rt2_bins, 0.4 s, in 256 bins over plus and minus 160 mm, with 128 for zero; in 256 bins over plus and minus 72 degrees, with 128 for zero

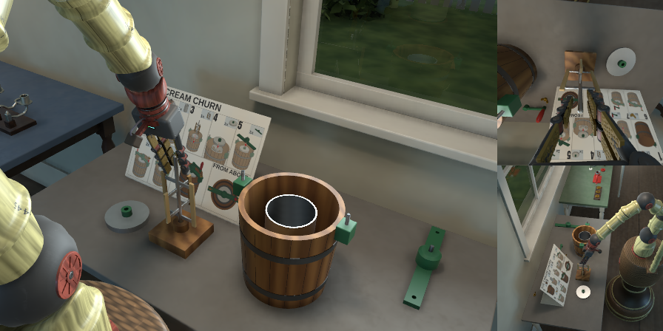R 513 159 228, 32 2 -95, -7 100 0, 30. Base. Camera -152 -399 809, 72 40 -56, 49 -87 2

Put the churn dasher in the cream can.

0 128 128 128 128 128 128 254 128 128 128
